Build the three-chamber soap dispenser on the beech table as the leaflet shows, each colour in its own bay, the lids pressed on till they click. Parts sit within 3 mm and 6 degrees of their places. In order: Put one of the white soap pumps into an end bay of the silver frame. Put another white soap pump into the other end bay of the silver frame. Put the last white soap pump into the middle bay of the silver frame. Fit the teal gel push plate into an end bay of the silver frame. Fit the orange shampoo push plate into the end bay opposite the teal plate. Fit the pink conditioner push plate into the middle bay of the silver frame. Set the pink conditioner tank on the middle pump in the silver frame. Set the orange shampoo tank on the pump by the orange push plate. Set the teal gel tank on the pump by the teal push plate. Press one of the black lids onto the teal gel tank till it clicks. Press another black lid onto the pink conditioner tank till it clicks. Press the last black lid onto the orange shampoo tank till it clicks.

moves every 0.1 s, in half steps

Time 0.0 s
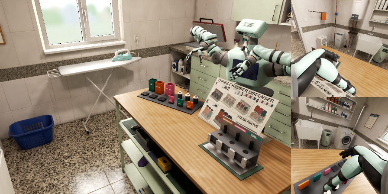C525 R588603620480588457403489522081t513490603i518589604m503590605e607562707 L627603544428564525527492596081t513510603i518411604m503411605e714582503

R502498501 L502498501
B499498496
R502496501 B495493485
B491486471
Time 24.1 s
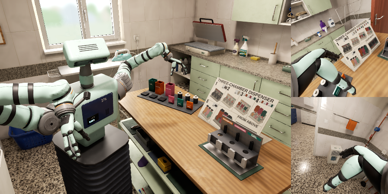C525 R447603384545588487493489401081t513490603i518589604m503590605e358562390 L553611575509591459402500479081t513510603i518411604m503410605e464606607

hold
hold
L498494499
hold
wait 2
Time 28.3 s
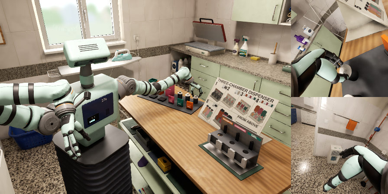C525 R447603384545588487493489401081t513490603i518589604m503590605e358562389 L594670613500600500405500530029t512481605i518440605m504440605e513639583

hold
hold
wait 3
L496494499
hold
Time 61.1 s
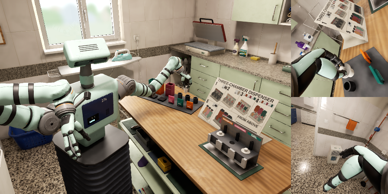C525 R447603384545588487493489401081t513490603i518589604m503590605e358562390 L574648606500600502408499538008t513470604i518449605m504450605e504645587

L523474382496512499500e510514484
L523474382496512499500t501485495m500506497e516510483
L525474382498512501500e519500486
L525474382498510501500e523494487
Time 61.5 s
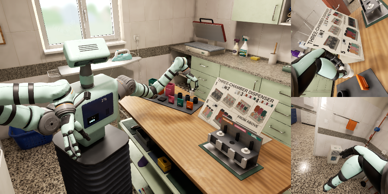C525 R447603384545588487493489401081t513490603i518589604m503590605e358562390 L579643584500600502411499545008t513470604i518449605m503450605e507647584

L525472382496510499500e529490485
L523472382498512499500e534486481
L523472382498512499500e539482478
L525472382498512499500e544478474
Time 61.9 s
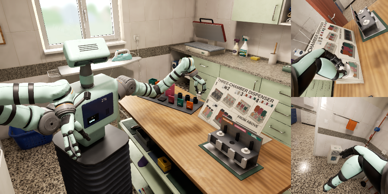C525 R447603384545588487493489401081t513490603i518589604m503590605e358562390 L585637554500600501415499552008t513470604i518449605m503450605e514643580

L525474382498510499500e549476468
L523472384498510499500e551474461
L523472384498512499500e552472457
L523472382498512499500e553470448
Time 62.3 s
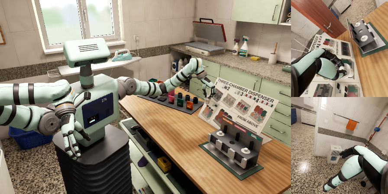C525 R447603384545588487493489401081t513490603i518589604m503590605e358562390 L591632529500600502419499559008t513470604i518449605m503450605e525637572

L523472382498510499500e553472440
L523470382498510499500e552472432
L523472382498512499500e549476422
L525472384498512499500e545478413
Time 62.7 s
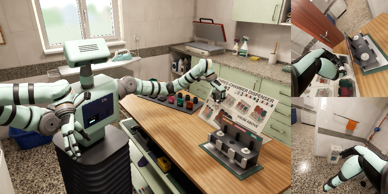C525 R447603384545588487493489401081t513490603i518589604m503590605e358562390 L597627503499600502424498566008t513470604i518449605m503450605e537630557

L525470382498510499500e540476404
L523472382497510497500e534478398
L523476382497510497500e526478394
L521490385498510499500
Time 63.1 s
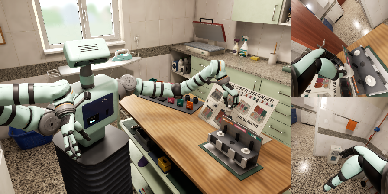C525 R447603384545588487493489401081t513490603i518589604m503590605e358562390 L603623477499600501430498571008t513470604i518449605m503450605e544624535

L518526402499510498500
L515566424499508496500
L508596458
L500610487
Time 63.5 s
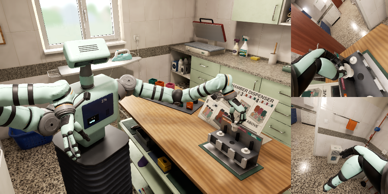C525 R447603383545588487493489401081t513490603i518589604m503590605e358563389 L605639464500600501433499574008t513470604i518449605m503450605e544628523

L498596501
L499572502t500490497i500506498m500504498
L498538501
L498510499
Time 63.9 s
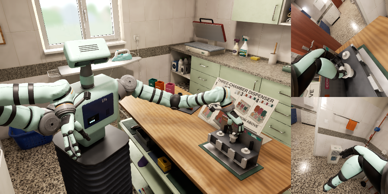C525 R447603384545588487493489401081t513490603i518589604m503590605e357563389 L606652464500600500433500574009t513471604i518449605m503450605e541637526

hold
hold
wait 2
L497496505
hold
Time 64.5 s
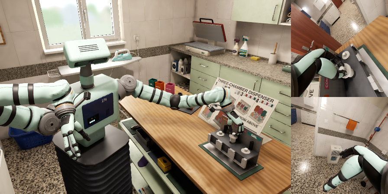C525 R447603384545588487493489401081t513490603i518589604m503590605e358563389 L606653464500600501433500574009t513471604i518449605m503450605e541638526

hold
hold
L498502501498500501500
L498508501499500502500
L498510501
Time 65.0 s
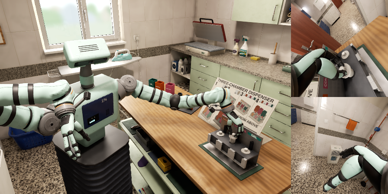C525 R447603383545588487493489401081t513490603i518589604m503590605e358563389 L605653464500600500433500574009t513471604i518449605m503450605e541638526

L498512501
L498514501
L498512501
L498506501
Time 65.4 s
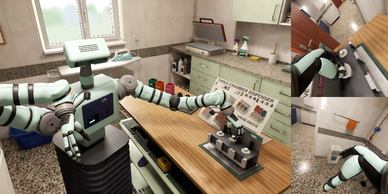C525 R447603384545588487493489401081t513490603i518589604m503590605e358563389 L606657464499600500433499574009t513471604i518449605m503450605e540640526

hold
hold
hold
L496514501
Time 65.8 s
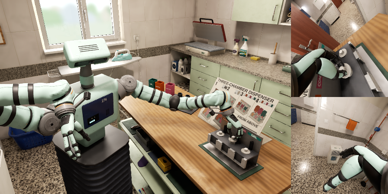C525 R447603383545588487493489401081t513490603i518589604m503590605e358563389 L606658464499600500433499574009t513471604i518449605m503450605e540640526

L496530501
L499522502
L499506502
hold
hold
